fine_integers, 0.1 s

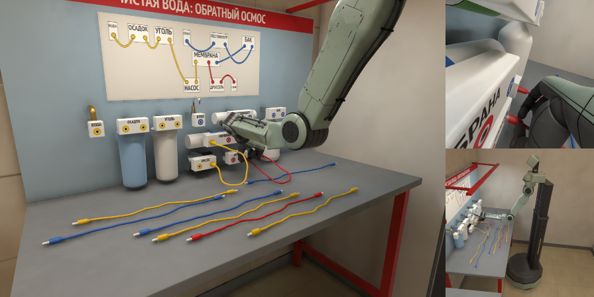R 626 -332 53, 33 -20 -92, -34 -94 8, 3, tips 21 39 128, 24 69 131, 8 55 76, -14 52 67. Base. Camera -41 609 396, 64 -73 -24, -76 -65 -1
62592,-33222,5286,29051,-4788,5449,346,2108,3940,12811,2447,6935,13106,840,5455,7565,-1415,5219,6712,0,0,0

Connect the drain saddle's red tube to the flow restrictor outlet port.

61963,-33225,4739,29050,-4790,5439,1081,2115,3485,12801,2293,7706,13061,840,5305,8165,-1415,5069,7262,-4,0,1
